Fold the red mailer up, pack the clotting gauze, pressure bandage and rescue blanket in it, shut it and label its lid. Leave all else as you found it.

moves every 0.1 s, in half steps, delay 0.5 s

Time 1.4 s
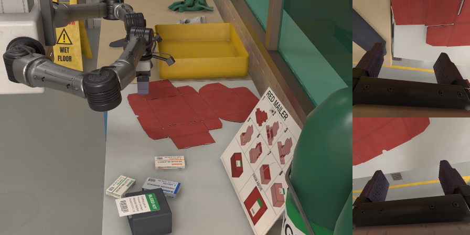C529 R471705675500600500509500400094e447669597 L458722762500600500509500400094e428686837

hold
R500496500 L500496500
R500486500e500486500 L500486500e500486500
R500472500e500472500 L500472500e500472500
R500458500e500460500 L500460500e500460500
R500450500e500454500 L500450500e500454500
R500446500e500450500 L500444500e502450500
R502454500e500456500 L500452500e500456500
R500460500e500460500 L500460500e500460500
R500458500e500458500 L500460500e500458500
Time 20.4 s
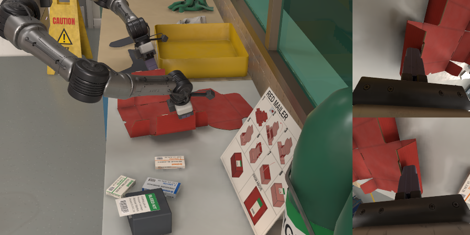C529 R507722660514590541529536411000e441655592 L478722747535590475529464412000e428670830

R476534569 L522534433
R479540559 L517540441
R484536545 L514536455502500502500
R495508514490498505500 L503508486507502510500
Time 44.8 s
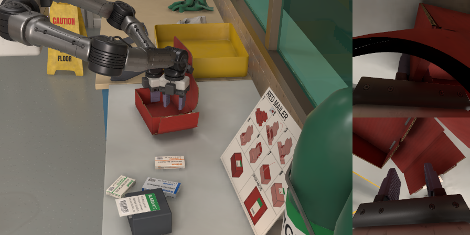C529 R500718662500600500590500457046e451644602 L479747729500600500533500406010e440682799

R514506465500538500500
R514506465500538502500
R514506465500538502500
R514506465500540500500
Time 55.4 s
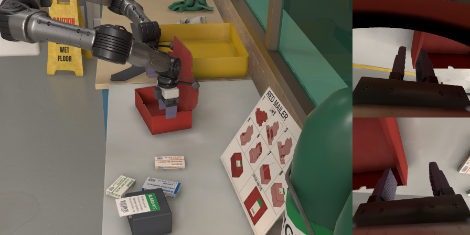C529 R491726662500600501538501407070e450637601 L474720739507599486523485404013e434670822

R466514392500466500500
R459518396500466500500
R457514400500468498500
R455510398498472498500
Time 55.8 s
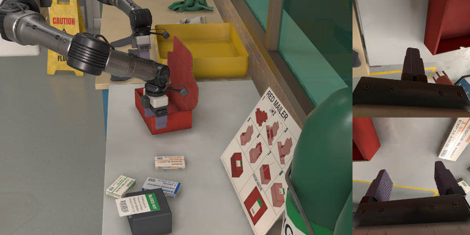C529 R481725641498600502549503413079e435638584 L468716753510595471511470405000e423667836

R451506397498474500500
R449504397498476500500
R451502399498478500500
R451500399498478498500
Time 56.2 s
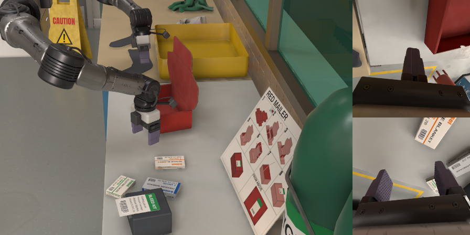C529 R474727620499600502568502427079e418641572 L469716752510595471511470405000e423667836

R451500401500480498500
R453500407500482500500
R458500420498484500500
R475500451
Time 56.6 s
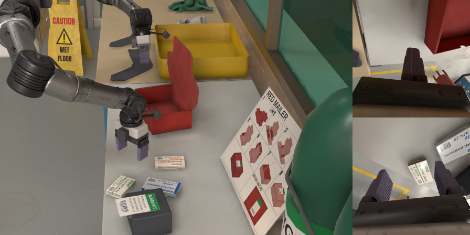C529 R464728598499600501580501440079e399642564 L469716752510595471511470405000e423668836

hold
R502500500500498500500
R502500502
hold
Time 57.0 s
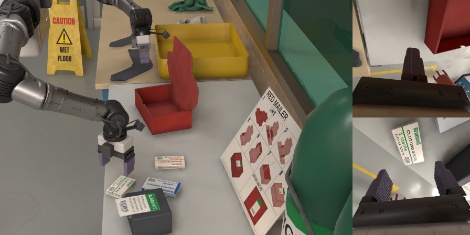C529 R454728579500600501588501452079e383643561 L469716752510595471511470405000e423668836

hold
hold
R502500500
R504500500 L502500500
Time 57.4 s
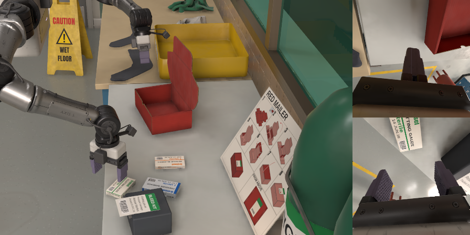C529 R452728575500600500589500455079e382643560 L469716752510595471511470405000e423668836

hold
hold
hold
hold
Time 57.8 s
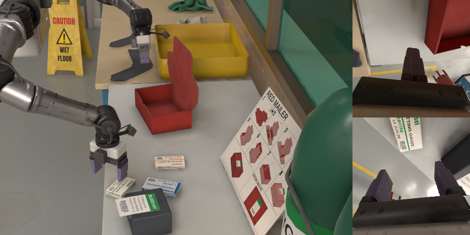C529 R452728575500600500589500455079e382643560 L469716752510595471511470405000e423668836

Re504492500
hold
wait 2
Re500496498
hold
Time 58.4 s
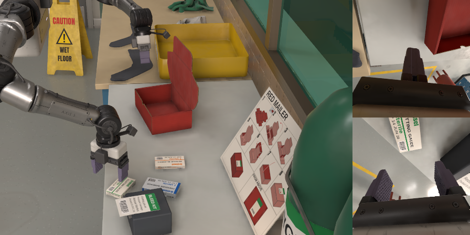C529 R452728575500600500589500455079e382643560 L469716752510595471511470405000e423667836

Re502496498
Re500498498
Re500498498
Re500498498
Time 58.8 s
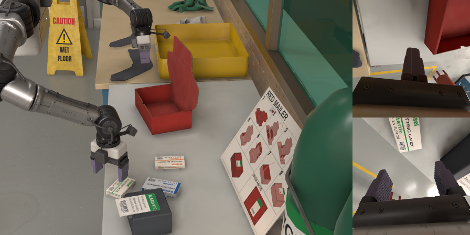C529 R452728575500600500589500455079e383642561 L469716752510595471511470405000e423667836

Re500496498
Re508486500 Le502500500
hold
hold
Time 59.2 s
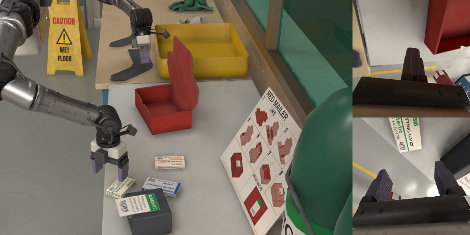C529 R453728575500600500589500455079e383641561 L469716752510595471511470405000e423667836

hold
hold
hold
R507520518
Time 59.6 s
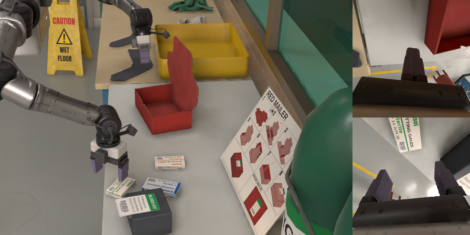C529 R452728575500600500589500455079e384640561 L469716752510595471511470405000e423667836

R518542537
R525558551
R527562553
R520562541
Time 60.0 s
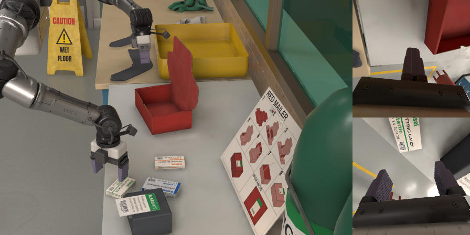C529 R453728575500600500589500455079e384639561 L469716752510595471511470405000e423667836

R513560527500498500497
R505552512500498500496
R502542504
R500524500
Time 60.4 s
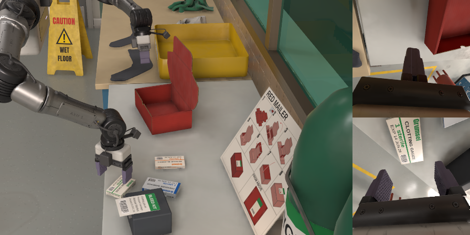C529 R456737582500600500589500455079e393645562 L469716752510595471511470405000e423667836

R500508498500500500497
R500500500
R500500500500500500497
R500500500
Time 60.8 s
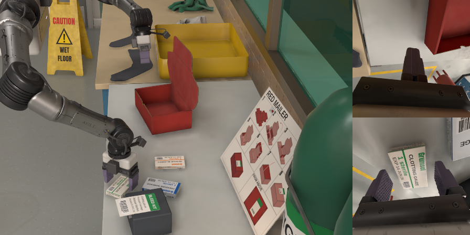C529 R459748587500600500590500456075e399651565 L469716752510595471511470405000e423667836

R500500500500500500497
hold
R500500500500500500497
hold
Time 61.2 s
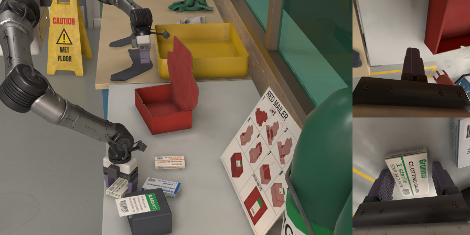C529 R459750587500600500590500456069e400652565 L469716752510595471511470405000e423667836

R500500500500500500497
hold
R500498500500500500497
hold
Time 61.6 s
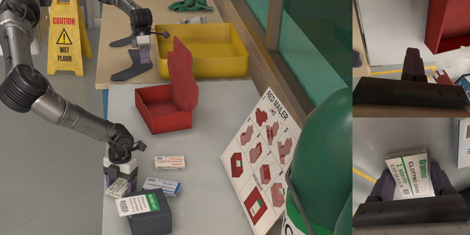C529 R459750587500600500590500456063e400652565 L469716752510595471511470405000e423667836

R500500500500500500497
hold
R500500500500500500497
hold
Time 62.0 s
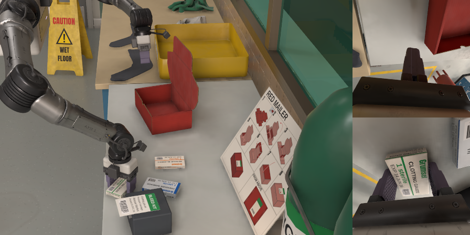C529 R459750587500600500590500456057e400652565 L469716752510595471511470405000e423667836

hold
R500488500
R500474500
R500454498
R500442498
R500458500
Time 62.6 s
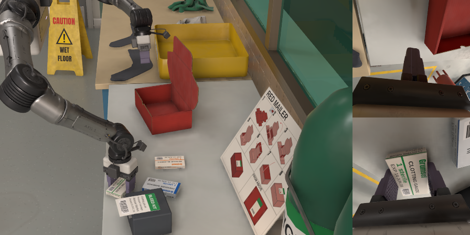C529 R459750587500600500590500456054e400652565 L469716752510595471511470405000e423667836

R500484502
hold
L500500500
R502498504500502500500
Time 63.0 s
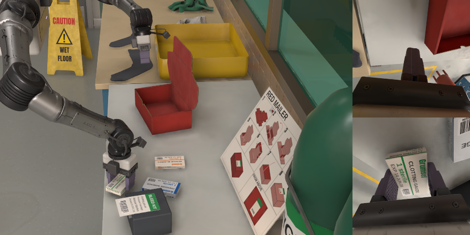C529 R459744587500600500590500456054e396648564 L469716752510595471511470405000e423667836

R508490532500506500500
R516482569500510500500
R521480597500510500500
R523482605500512500500
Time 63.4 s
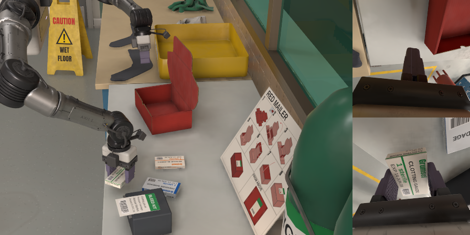C529 R459740587500600500590500456054e396647563 L469716752510595471511470405000e423667836

R524482607500514500500e555518521
R524482609500514500500
R524480609500516500500
R522478607500518500500
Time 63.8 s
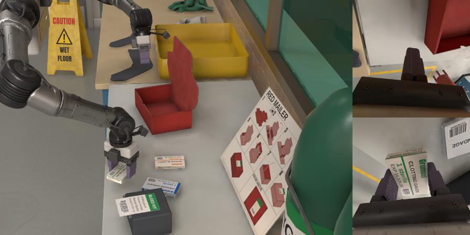C529 R461737596500600500587500451054e400649565 L469716752510595471511470405000e423667836

R523474605500520500500
R523472605500524500500
R523468605500528500500e570514548
R523466605500530500500
